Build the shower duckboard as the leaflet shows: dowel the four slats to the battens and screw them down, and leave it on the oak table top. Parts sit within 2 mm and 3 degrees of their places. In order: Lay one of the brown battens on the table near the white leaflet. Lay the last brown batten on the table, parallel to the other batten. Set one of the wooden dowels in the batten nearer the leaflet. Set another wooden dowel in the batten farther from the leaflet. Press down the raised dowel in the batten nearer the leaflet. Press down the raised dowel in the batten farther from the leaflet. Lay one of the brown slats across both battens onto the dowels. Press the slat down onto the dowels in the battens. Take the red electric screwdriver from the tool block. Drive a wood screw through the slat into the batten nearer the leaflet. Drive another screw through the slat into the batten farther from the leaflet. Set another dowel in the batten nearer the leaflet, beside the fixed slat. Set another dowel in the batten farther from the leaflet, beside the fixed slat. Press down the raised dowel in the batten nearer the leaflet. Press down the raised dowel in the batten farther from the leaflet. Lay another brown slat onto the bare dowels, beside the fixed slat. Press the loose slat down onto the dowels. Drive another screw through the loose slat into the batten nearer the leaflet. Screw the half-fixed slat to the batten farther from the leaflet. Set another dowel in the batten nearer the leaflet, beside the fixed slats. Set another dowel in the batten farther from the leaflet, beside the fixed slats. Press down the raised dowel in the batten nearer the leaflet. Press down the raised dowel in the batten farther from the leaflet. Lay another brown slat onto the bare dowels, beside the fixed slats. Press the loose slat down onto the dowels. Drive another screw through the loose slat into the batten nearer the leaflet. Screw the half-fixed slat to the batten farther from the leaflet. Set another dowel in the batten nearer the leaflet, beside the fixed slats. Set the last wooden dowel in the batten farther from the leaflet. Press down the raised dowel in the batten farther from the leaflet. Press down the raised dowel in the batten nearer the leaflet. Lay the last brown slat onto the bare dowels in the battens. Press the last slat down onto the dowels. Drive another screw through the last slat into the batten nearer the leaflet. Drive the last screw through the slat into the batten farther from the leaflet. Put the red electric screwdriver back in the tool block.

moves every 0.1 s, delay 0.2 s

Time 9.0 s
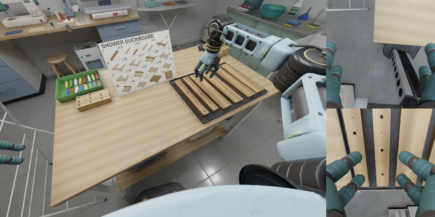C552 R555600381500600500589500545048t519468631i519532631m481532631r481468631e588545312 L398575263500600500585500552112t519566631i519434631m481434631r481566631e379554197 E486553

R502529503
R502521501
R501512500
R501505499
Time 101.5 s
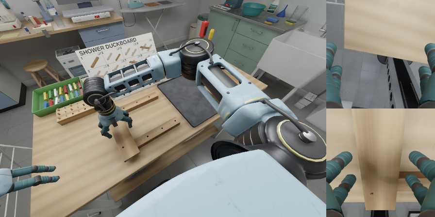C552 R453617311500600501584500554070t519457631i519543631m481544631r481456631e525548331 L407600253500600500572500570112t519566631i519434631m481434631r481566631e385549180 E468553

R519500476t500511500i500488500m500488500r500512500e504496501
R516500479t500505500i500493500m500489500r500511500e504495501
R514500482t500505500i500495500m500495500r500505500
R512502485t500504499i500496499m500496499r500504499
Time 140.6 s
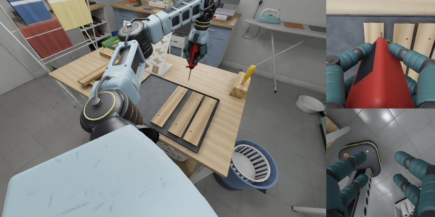C551 R614601205500600500533500406036t519474631i519526631m481526631r481474631e586548132 L539579393497600500585503448017t519516630i519483630m481482630r481518630e480543351 E560552

Li502545464m502546463r502454464 B472559500
Li502545464m502546463r502454464 B471562500
Li502545464m502546463r502454464 B470563500
Li502545463m502546462r502454463 B470564500
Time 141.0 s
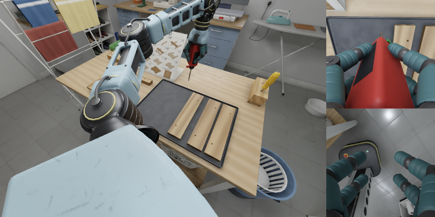C551 R614601205500600500533500406036t519474631i519526631m481526631r481474631e583548134 L539579393497600500585503448017t519516630i519483630m481482630r481518630e478543352 E560552

Li502545463m502546462r502454463 B469566500
Li502545463m502546462r502454463 B469567500
Li502545463m502546462r502454463 B469568500
Li502545463m502546462r502454463 B468568500
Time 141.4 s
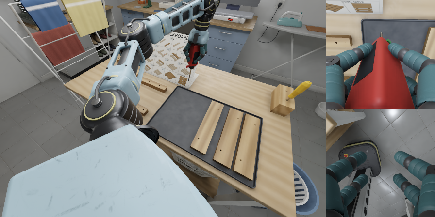C551 R614601204500600500533500406036t519474631i519526631m481526631r481474631e583548134 L539579393497600500585503448017t519516630i519483630m481482630r481518630e478543352 E560552

Li502545463m502546462r502454463 B468568500
Li502545463m502546462r502454463 B468568501
Li502545463m502546462r502454463 B468568501
Li502545463m502546462r502454463 B469567500
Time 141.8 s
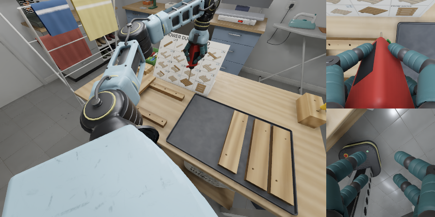C551 R614601204500600500533500406036t519474631i519526631m481526631r481474631e583548134 L539579393497600500585503448017t519516630i519483630m481482630r481518630e478543352 E560552

Li502545463m502546462r502454463 B469566500
Li502545463m502546462r502454463 B470565500
Li502545463m502546462r502454463 B470563500
Lt498471484i502545463m502546462r502454463 B471561500
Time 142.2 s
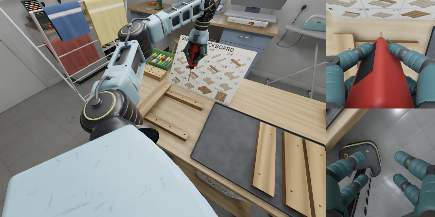C551 R614601204500600500533500406036t519474631i519526631m481526631r481474631e584548134 L539579393497600500585503448017t519516630i519483630m481482630r481518630e478543352 E560552

Li502545463m502546462r502454463 B472559500
Li502545463m502546462r502454463 B474557500
Li502545463m502546462r502454463 B475554500
Li502545464m502546462r502454464 B476552500
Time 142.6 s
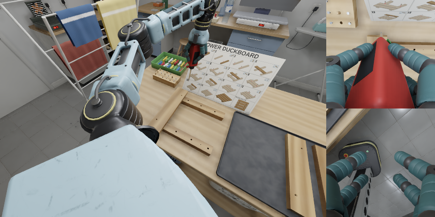C551 R614601204500600500533500406036t519474631i519526631m481526631r481474631e584548134 L539579393497600500585503448017t519517630i519483630m481482630r481518630e479543352 E560552

Li502545464m502546462r502454464 B477549500
Li502545464m502546462r502454464 B478545500
Li502545463m502546462r502454463 B480542501
Li502545464m502546462r502454464 B482539501
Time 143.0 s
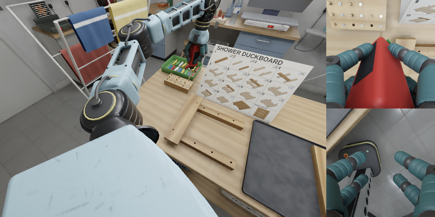C551 R614601204500600500533500406036t519474631i519526631m481526631r481474631e584548133 L539579393497600500585503448017t519517630i519483630m481482630r481518630e479543351 E560552

Li502545464m502546462r502454464 B484535500
Li502545464m502546462r502454464 B486530500
Li502545464m502546462r502454464 B488526500
Li502545464m502546462r502454464 B489523500
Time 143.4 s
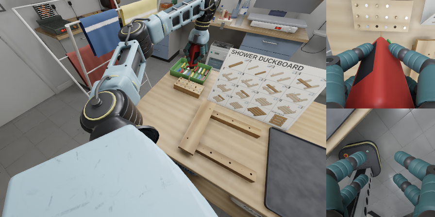C551 R614601204500600500533500406036t519474631i519526631m481526631r481474631e584548133 L539579393497600500585502448017t519517630i519483630m481482630r481518630e479543351 E560552

Lt499471485i502545464m502546462r502454464 B491519500
Li502545464m502546462r502454464 B493514500
Li502545463m502546461r502454463 B496510500
Li502545464m502546462r502454463 B498505500
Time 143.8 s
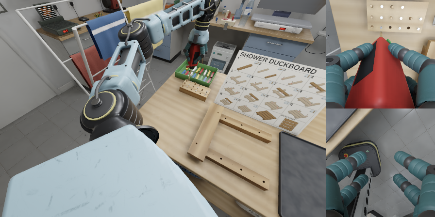C551 R614601204500600500533500406036t519474631i519526631m481526631r481474631e584548133 L539579393497600500585502448017t519516630i519483630m481482630r481518630e479543352 E560552

Li502545463m502546462r502454463
Li502545463m502546462r502454463
Li502545464m502546462r502454463
Li502545464m502546462r502454463
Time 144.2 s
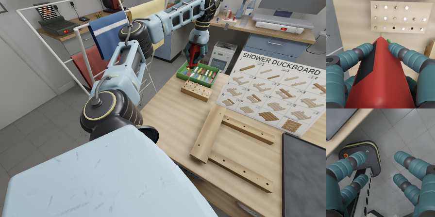C551 R614601204500600500533500406036t519474631i519526631m481526631r481474631e583548134 L539579393497600500585503448017t519517630i519483630m481483630r481518630e478543352 E560552

Li502545464m502546462r502454463
Li502545464m502546462r502454463
Lt498471485i502545464m502546462r502454463
Li502545464m502546462r502454463
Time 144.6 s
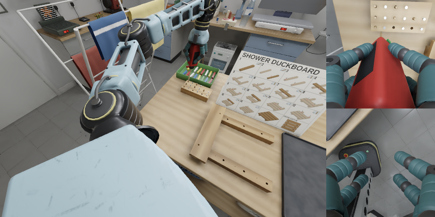C551 R614601204500600500533500406036t519474631i519526631m481526631r481474631e584548134 L539579393497600500585503448017t519516630i519483630m481483630r481518630e478543352 E560552

Li502545464m502546462r502454463
Li502545464m502546462r502454463
Li502545464m502546462r502454463
Li502545464m502546462r502454463
L499499498i502545464m502546462r502454463
L500505497i502545464m502546462r502454463
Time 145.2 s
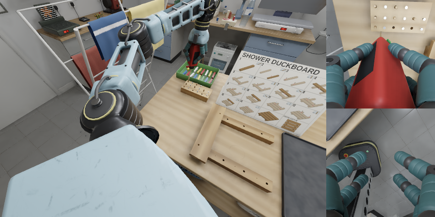C551 R614601204500600500533500406036t519474631i519526631m481526631r481474631e583548134 L539579393497600500585503448017t519517630i519483630m481483630r481518630e478543352 E560552

L501513496i502545464m502546462r502454463
L502516495i502545464m502546462r502454463
L501514496500500499500i502545464m502546462r502454463
L500508497i502545464m502546462r502454463
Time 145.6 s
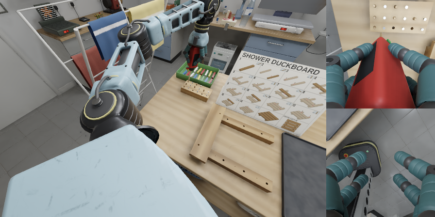C551 R614601204500600500533500406036t519474631i519526631m481526631r481474631e583548134 L539582393497600500585503448017t519517630i519483630m481483630r481518630e478543352 E560552

Li502545464m502546462r502454463
L499499498i502545464m502546462r502454463
Li502545464m502546462r502454463
Li502545464m502546462r502454463
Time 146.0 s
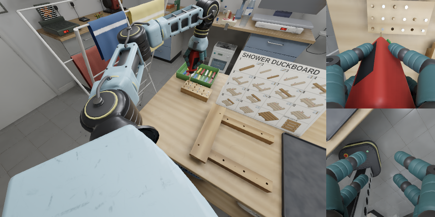C551 R614601204500600500533500406036t519474631i519526631m481526631r481474631e583548134 L540585392498600500585502448017t519517630i519483630m481483630r481518630e477545352 E560552

Li502545464m502546462r502454463
Li502545464m502546462r502454463
Li502545464m502546462r502454463
L499499499i503545464m502546462r502454463
Li503545464m502546462r502454463
Li503545464m502546462r503454463
Li503545464m502546462r503454463
Li503545464m502546462r503454463
Li503545464m502546462r503454463
L500499499i503545464m502546462r503454463
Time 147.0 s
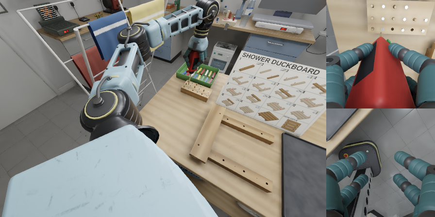C551 R614601204500600500533500406036t519474631i519526631m481526631r481474631e583548134 L540586392498600500585502448017t519517630i519483630m481483630r481518630e477545352 E560552

L501503500499500500500i503545464m503546462r503454463
L503507500i503545463m503546461r503454462
L503508500i503545463m503546461r503454462
L502507500500501499500i503545463m503546461r503454462
L500506499i503545463m503546461r503454462
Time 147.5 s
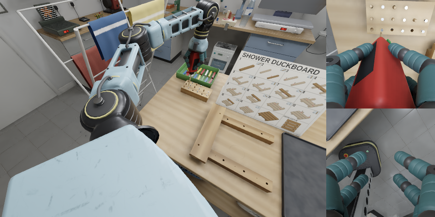C551 R614601204500600500533500406036t519474631i519526631m481526631r481474631e583548134 L541588393497600499585502448017t519517630i519483630m481483630r481518630e478546352 E560552

L499505499i503545463m503546461r503454462
L499505498500500500500i503545463m503546461r503454462
L499504498i503545463m503546461r503454462
Li503545463m503546461r503454462
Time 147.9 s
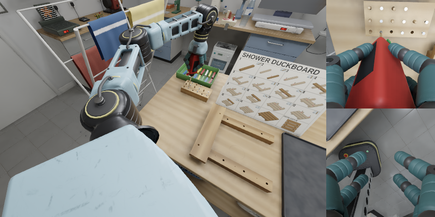C551 R614601204500600500533500406036t519474631i519526631m481526631r481474631e583548134 L541590393498600499585501447017t519517630i519483630m481483630r481518630e478546352 E560552

Li503545463m503546461r503454462
Li503545463m503546461r503454462
Li503545464m503546462r503454462
Li503545464m503546462r503454462
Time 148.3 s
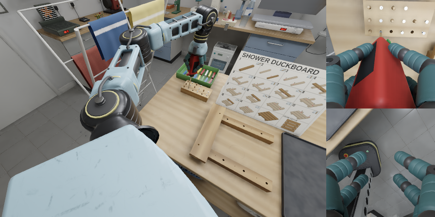C551 R614601205500600500533500406036t519474631i519526631m481526631r481474631e584548134 L541591393498600499585501448017t519517630i519483630m481483630r481518630e478547353 E560552

Li503545463m503546461r503454462
Li503545463m503546461r503454462
Li503545464m503546462r503454462
Li503545464m503546462r503454462
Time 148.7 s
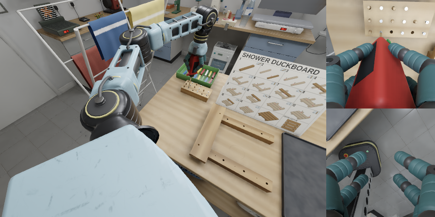C551 R614601205500600500533500406036t519474631i519526631m481526631r481474631e583548134 L541591393498600499585501448017t519517630i519483630m481483630r481518630e478547353 E560552

Li503545463m503546461r503454462
Li503545463m503546461r503454462
Li503545464m503546462r503454462
Li503545464m503546462r503454462
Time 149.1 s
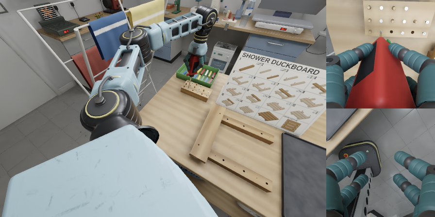C551 R614601205500600500533500406036t519474631i519526631m481526631r481474631e584548134 L541591393498600499585501448017t519517630i519483630m481483630r481518630e478547353 E560552

Li503545463m503546461r503454462
Li503545463m503546461r503454462
Li503545464m503546462r503454462
Li503545464m503546462r503454462
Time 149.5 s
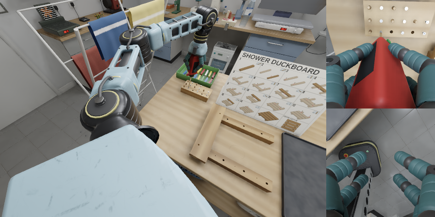C551 R614601205500600500533500406036t519474631i519526631m481526631r481474631e584548134 L541591393498600499585501448017t519517630i519483630m481483630r481518630e478547353 E560552

Li503545463m503546461r503454462
Li503545463m503546461r503454462
Li503545464m503546462r503454462
Li503545464m503546462r503454462
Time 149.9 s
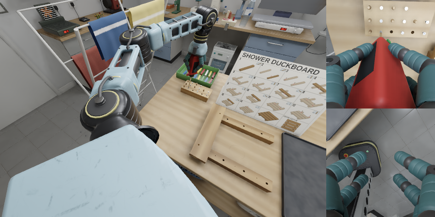C551 R614601205500600500533500406036t519474631i519526631m481526631r481474631e584548134 L541591393498600499585501448017t519517630i519483630m481483630r481518630e478547353 E560552

Li503545464m503546462r503454462
Li503545464m503546462r503454462
Li503545464m503546462r503454462
L500496500i503545464m503546462r503454462
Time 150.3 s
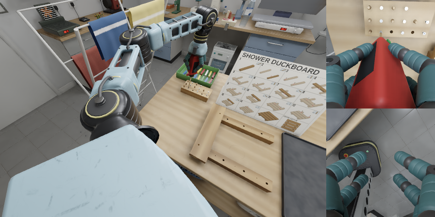C551 R614601205500600500533500406036t519474631i519526631m481526631r481474631e584548134 L541591393498600499585501448017t519517630i519483630m481483630r481518630e478547353 E560552

L500490500i503545464m503546462r503454462
L500483499i503545464m503546462r503454462
L499479498i503545464m503546462r503454462
L499477498i503545464m503546462r503454462
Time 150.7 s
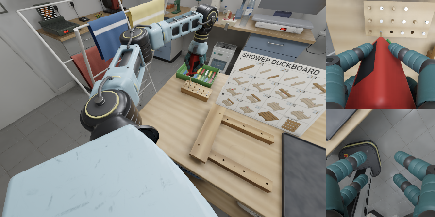C551 R614601204500600500533500406036t519474631i519526631m481526631r481474631e583548134 L541590393498600499585501448017t519517630i519483630m481483630r481518630e478547352 E560552

L499477498i503545464m503546462r503454462
L499478499i503545464m503546462r503454462
L499480499i503545464m503546462r503454462
L499484499i503545464m503546462r503454462
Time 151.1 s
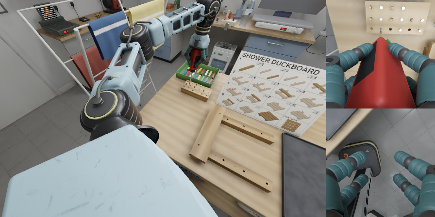C551 R614601204500600500533500406036t519474631i519526631m481526631r481474631e583548134 L541582393498600499585501448017t519517630i519483630m481483630r481518630e479544352 E560552

Li503545464m503546462r503454462
Li503545464m503546462r503454462
Li503545464m503546462r503454462
Li503545464m503546462r503454462
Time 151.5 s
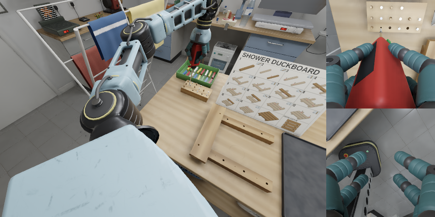C551 R614601204500600500533500406036t519474631i519526631m481526631r481474631e583548134 L541578393498600499585501448017t519517630i519483630m481483630r481518630e480543352 E560552

Li503545464m503546462r503454462
R499500505501499499500 L502496494i503545464m503546462r503454462
R500500518502497498500 L508492485i503545464m503546462r503454462
R500500535503494497500 L516487473i503545464m503546462r503454462
R501499552504491495500 L524483461i503545464m503546462r503454462
R501499563505490494500t500511500i500489500m500489500r500511500 L530483452i503545464m503546462r503454462
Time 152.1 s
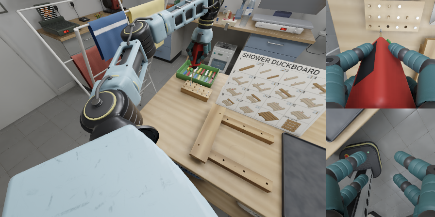C551 R614601210502600502536501407036t519474631i519526631m481526631r481474631e587548137 L544576389498600499585501448017t519517630i519483630m481483630r481518630e481542352 E560552

R500500569506489493500t500505499i500492498m500491498r500508498 L534486446i503545463m503546461r503454461
R500500571506489493500t500503500i500497500m500496500r500503500e526491553 L536491443i503545463m503546461r503454461e521493495
R500499572507488492500t500504500i500496500m500495500r500504500 L536495441500500500500i503545464m503546462r503454462
R500499572507488492500t500504501i500497501r500503501 L536499442i503545464m503546462r503454462
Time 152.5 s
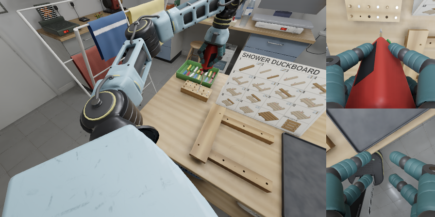C551 R614601234508599507548503412023t519480631i519519630m481519631r481481630e597545154 L555572371498600500585502448017t519517630i519483630m481483630r481518630e486540351 E560552

R500499572507488492500t500504500i500496500r500504500 L535504443i503545463m503546461r503454461
R500500572507488492500t500508497i500488496m500487495r500512496 L532508448i503545463m503546461r503454461
R501499572507488492500t500501500i500499500m500499500r500502500 L527510455i503545463m503546461r503454461
R501501572507488492500m500502501r500499501 L521509464i503545463m503546461r503454461
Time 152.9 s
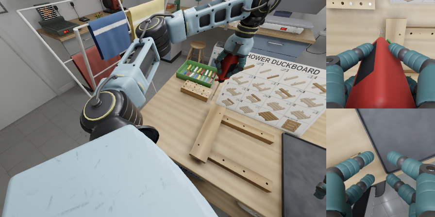C551 R615601259515598515560504420012t519486630i519514630m481513630r481486630e602543174 L568573352498600500585502448017t519517630i519483630m481483630r481518630e495539348 E560552

R500504571507488492500 L515506474i503545463m503546461r503454461
R500510571508488492500e493508556 L509503483i503545463m503546461r503454461
R500518569508488492500e489511554 Li503545463m503546461r503454461
R501524566507488492500 Li503545463m503546461r503454461
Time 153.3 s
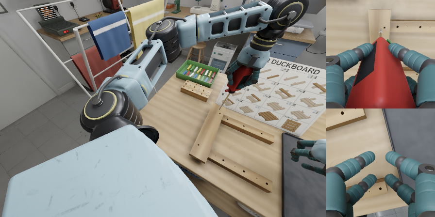C551 R615602282519595523570503428013t519485631i519514631m481514631r481486631e602544190 L574576343498600500585502448017t519517630i519483630m481483630r481518630e500540347 E560552

R501528563507488492500 L499499498i503545463m503546461r503454461
R501528558507489492500 Li503545463m503546461r503454461
R500526550506491493500 Li503545463m503546461r503454461
R500521539505492494500 Li503545463m503546461r503454461
